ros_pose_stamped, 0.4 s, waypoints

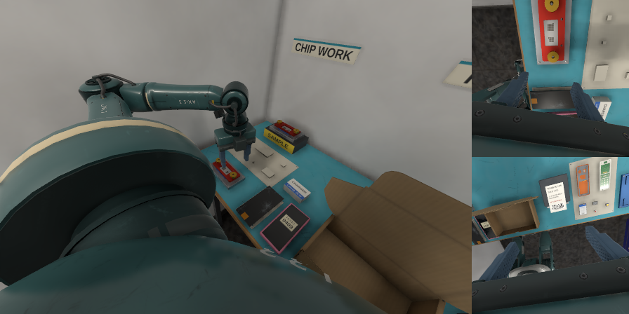R 372 -256 406, 0 0 -100, 0 -100 0, 110. L 305 356 136, 0 1 -100, 96 -27 -1, 70. Base. Head 52 44. Camera 80 65 501, 45 57 -69, 79 -62 0
right_pose: {position: {x: 0.3717, y: -0.2562, z: 0.4062}, orientation: {x: -1.000, y: 0.001, z: 0.000, w: 0.000}}
right_gripper: {position: 0.1100}
left_pose: {position: {x: 0.3050, y: 0.3561, z: 0.1362}, orientation: {x: -0.797, y: -0.604, z: -0.001, w: 0.005}}
left_gripper: {position: 0.0702}
base: {forward: 0.0000, left: 0.0000, turn_left: 0.000}
head: {pan: 0.906, tilt: 0.761}

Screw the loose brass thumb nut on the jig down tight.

right_pose: {position: {x: 0.3716, y: -0.2560, z: 0.4063}, orientation: {x: -1.000, y: 0.001, z: 0.000, w: 0.000}}
left_pose: {position: {x: 0.3046, y: 0.3549, z: 0.1379}, orientation: {x: -0.797, y: -0.604, z: 0.000, w: 0.005}}
base: {forward: -0.0001, left: -0.0001, turn_left: 0.000}
head: {pan: 0.904, tilt: 0.761}
